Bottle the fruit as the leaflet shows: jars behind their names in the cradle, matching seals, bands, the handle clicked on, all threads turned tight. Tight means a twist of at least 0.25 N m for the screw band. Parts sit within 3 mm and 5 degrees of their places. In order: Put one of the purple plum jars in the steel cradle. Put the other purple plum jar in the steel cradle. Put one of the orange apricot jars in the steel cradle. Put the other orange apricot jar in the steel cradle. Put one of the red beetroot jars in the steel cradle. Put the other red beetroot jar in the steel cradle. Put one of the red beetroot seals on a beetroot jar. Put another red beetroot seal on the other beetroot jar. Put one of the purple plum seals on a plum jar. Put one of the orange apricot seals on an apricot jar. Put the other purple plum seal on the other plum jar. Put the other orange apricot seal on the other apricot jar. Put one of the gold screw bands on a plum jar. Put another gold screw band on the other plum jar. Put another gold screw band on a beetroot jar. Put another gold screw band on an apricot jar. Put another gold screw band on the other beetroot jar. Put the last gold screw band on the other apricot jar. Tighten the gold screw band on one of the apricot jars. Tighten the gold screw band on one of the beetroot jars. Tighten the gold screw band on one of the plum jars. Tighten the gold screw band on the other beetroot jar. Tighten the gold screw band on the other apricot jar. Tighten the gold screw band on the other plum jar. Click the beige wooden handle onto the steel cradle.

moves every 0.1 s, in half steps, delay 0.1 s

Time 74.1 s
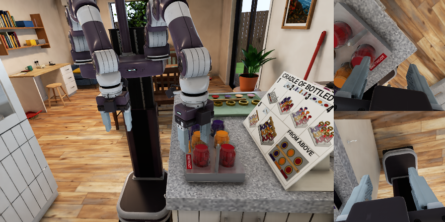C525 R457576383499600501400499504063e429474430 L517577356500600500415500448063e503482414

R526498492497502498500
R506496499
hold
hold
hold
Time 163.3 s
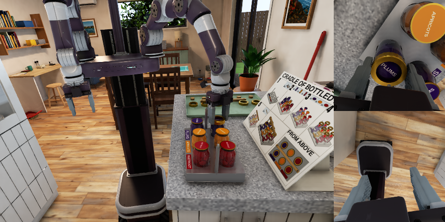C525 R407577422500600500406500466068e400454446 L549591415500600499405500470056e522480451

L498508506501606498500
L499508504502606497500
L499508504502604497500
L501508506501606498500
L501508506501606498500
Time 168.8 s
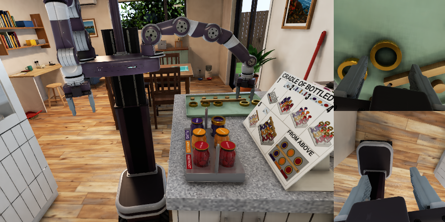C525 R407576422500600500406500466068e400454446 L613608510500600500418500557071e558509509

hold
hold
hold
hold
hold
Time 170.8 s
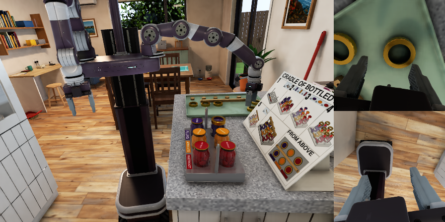C525 R407577422500600500406500466068e400454446 L616608493501600500434500425071e557513499

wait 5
L496496502
hold
hold
hold
L500492487500492500500
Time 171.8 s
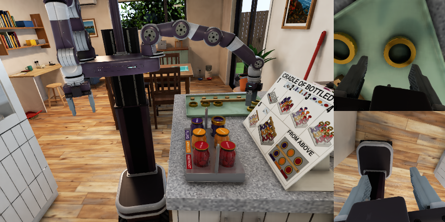C525 R407577422500600500406500466068e400454446 L616608493500600500433500425071e557513499

L502490474500484500500
L503496472500484500500
L502506477498484499500
L500506487498490499500
hold
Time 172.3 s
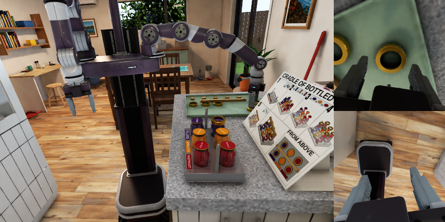C525 R407577422500600500406500466068e400454446 L617608487500600500443500418071e557516496

L499496502
hold
hold
L496506502
L496518502
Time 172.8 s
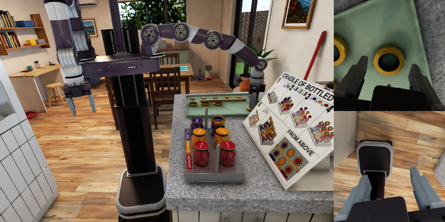C525 R407576422500600500406500466068e400454446 L617608487500600500444500417071e557517496

L496526502
L499528502500500497500
L499522502
L499514502500500497476
hold
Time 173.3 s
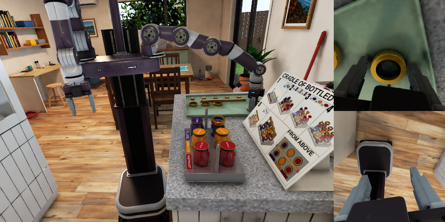C525 R407576422500600500406500466068e400454446 L617615487501600500444501417071e556525496

L496498502500502497500
hold
hold
hold
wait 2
L498488503
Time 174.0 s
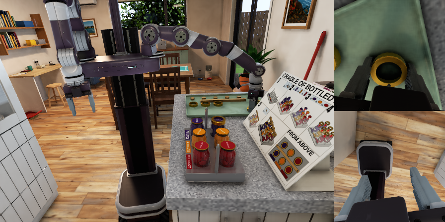C525 R407577422500600500406500466068e400454446 L617616487502600500443501418056e556525496

L496476502e509470502
L496452502499490502500e511438498
L497428500499480502500e511416498
Re502500501 L496408502499468502500e506408499
L496394502500456500500
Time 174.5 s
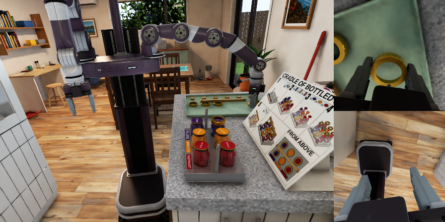C525 R407576422500600500406500466068e400454446 L617607487503600499450501414056e558511496

L495388504500452503500
L492392501500452503500
L478410489499452502500
L460436473499452502500
L439464455500452503500
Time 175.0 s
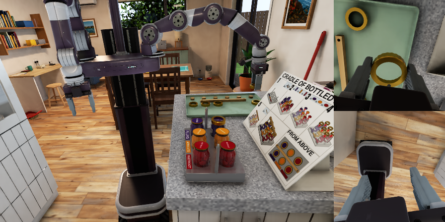C525 R407577422500600500406500466068e400454446 L616579486503600500491501400056e555486495

L421486439500450503500
L413496433499452502500
L409496432499452502500
L409496432499450502500
L410498433499450502500
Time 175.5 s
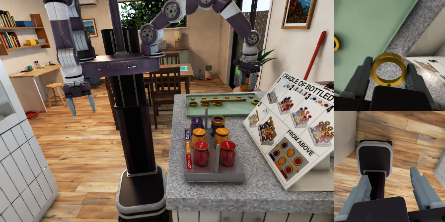C525 R407577422500600500406500466068e400454446 L596575470502600502536501407056e546470485

L412498434499452502500
L412498434499452502500
L409498432499450502500
L410498430499452502500
L410498430499452502500
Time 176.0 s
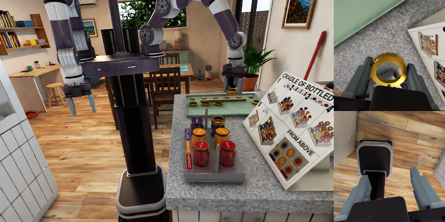C525 R407577422500600500406500466068e400454446 L572575452501600503575501433056e534463473

L411498432497452500500
L410500433496450502500
L412498434498450503500
L412498434499452502500
L410500433499452502500
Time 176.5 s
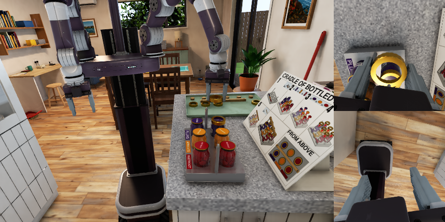C525 R407577422500600500406500466068e400454447 L548575433500600502597501474056e521460461

L415502437499452502500
L423506443499452502500
L447514461499462502500
L472520481499474502500
L489512494497486500500
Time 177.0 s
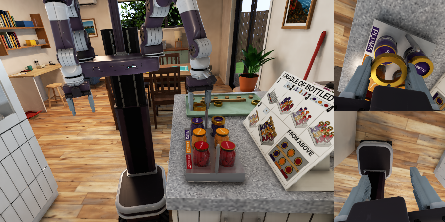C525 R407577422500600500406500466068e400454447 L528577418499600502599500516056e510462452

hold
hold
hold
L498508499507500500500
L498520499515500504500
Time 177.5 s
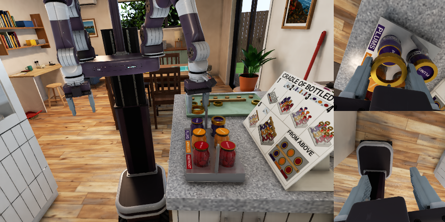C525 R407576422500600500406500466068e400454447 L527579417499600501597501522056e509463451

L500528497519500504500
L500530497522500504500
L498528499519500504500
L498524499516500505500
L499516502
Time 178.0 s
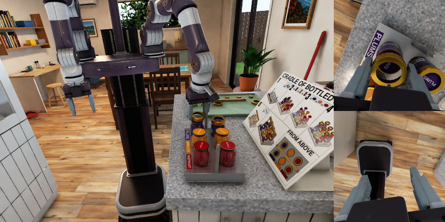C525 R407577422500600500406500466068e400454447 L527586416495598519597501522056e511475443

L498510503503500500500
L498506506
L496502509
L496500509
L497498508498500499500
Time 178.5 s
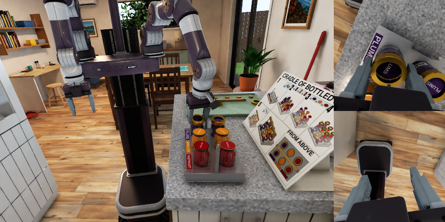C525 R407577422500600500406500466068e400454447 L527589416494597524597501523056e512479442

L498500506491500498500
L498500506484500495500
L498502503481500496500
L498502503481500496500
L499502502481500496500
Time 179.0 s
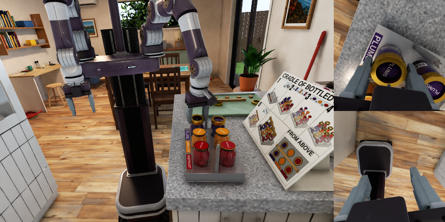C525 R407577422500600500406500466068e400454447 L527590417496599514597501522056e511475444

L498502499482500497500
L498502499
L497502500496500499500
hold
hold
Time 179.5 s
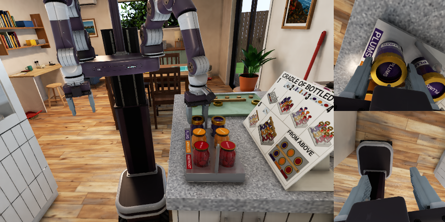C525 R407576422500600500406500466068e400454447 L527591417499600502597501522056e512473446

L497504500500522500500
L497506500500548500500
L498508503500574500500
L498508503501594498500
L498508503503604500500
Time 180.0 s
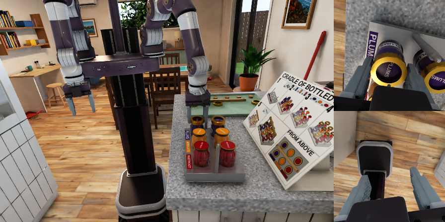C525 R407576422500600500406500466068e400454447 L527591417499600501599501489056e512473446

L498508503503604500500
L496508505500606500500
L496508505500606500500
L496508505503606500500
L496508505503606500500
